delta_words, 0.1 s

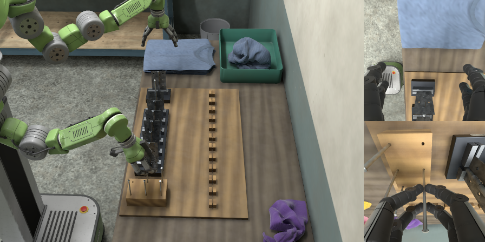R -133 1240 1095, 42 91 -2, 4 0 100, 1, tips 18 -8 147, 18 8 147, -18 7 146, -18 -6 146. L -119 1152 1786, 0 100 7, 100 0 -4, 126, tips 19 74 146, 18 -74 147, -18 -74 146, -18 74 147. Base. Camera 1369, -1 68 74, 100 2 0

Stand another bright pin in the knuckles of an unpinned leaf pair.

R right 1 up 45 away 8 tipaway 0 close 1t500504498i500493497m500496498r500504498 L right 0 tipaway 0t500500500i500501500m500500500r500500500 B500500500
